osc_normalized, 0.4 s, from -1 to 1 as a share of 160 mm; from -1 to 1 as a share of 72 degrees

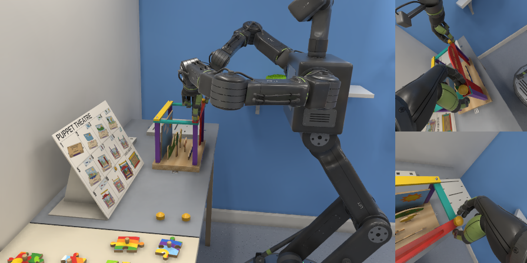R 439 -259 1028, 0 0 -100, 58 -81 0, 37, tips 15 21 124, 23 73 125, 6 73 125, -10 40 62, -22 39 56. L 443 11 1028, 0 1 -100, -7 100 1, 37, tips 15 -21 124, 24 -72 126, 6 -73 125, -10 -41 61, -22 -39 56. Base. Camera 302 1310 1413, 10 -94 -32, -99 -11 2

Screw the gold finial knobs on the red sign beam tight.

[0.004, -0.004, -0.004, 0.004, -0.003, 0.466, 0.22, 0.000, 0.000, 0.000, 0.000, 0.000, 0.000, 0.000, 0.000, 0.000, 0.000, 0.000, 0.015, 0.006, -0.005, 0.000, -0.001, -0.009, -0.005, -0.002, -0.004, 0.464, 0.23, 0.000, 0.000, 0.000, 0.000, 0.000, 0.000, 0.000, 0.000, 0.000, 0.000, 0.001, 0.011, -0.001, 0.006, 0.009, 0.000, 0.000, 0.000]
